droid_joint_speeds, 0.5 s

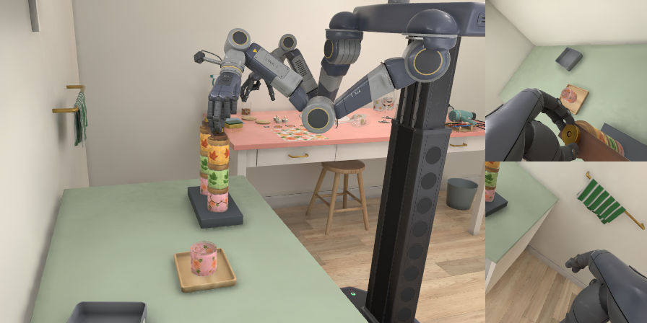R joints 90 33 -31 124 55 -115 -20, 307 -418 1058, 0 0 -100, 100 0 0, 96, tips 15 -12 123, 23 106 124, 6 106 125, -10 40 66, -22 39 60. L joints -32 61 4 63 -45 -114 66, 581 54 1074, 0 0 -100, -52 -86 0, 24, tips 13 -27 124, 23 -66 126, 6 -65 125, -10 -43 56, -22 -42 51. Torso joints 643. Base. Camera 838 1118 1344, -28 -91 -32, -96 28 3

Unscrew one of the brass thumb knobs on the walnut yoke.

[0.00, 0.00, 0.00, 0.00, 0.00, 0.00, 0.00, 0.00, 0.000, 0.000, 0.000, 0.000, 0.000, 0.000, 0.000, 0.000, 0.000, 0.000, 0.000, 0.000, 0.000, 0.000, 0.000, 0.25, -0.35, 0.12, 0.78, 1.02, 0.47, -1.92, 0.64, 0.001, 0.009, 0.000, 0.000, -0.009, 0.000, 0.000, -0.012, 0.001, 0.000, 0.004, 0.012, -0.001, 0.002, 0.008, 0.001, 0.000, 0.000, 0.000]
